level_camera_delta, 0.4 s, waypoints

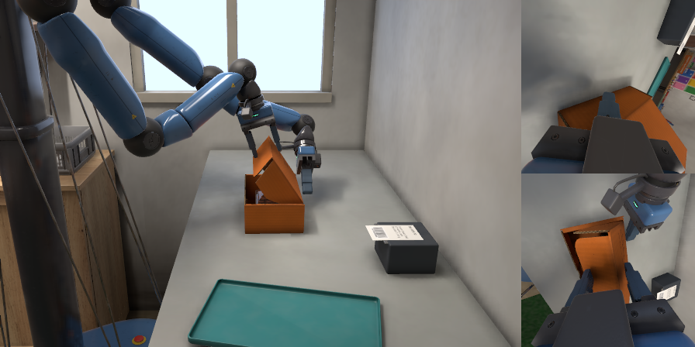R 18 380 1281, 30 95 1, 95 -30 2, 59. L 140 512 1307, 2 70 -72, 1 -72 -70, 0. Base. Camera 568, 0 33 94, 100 0 0

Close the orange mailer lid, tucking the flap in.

R495508499500499494491 L489500501500500500501 B500500500
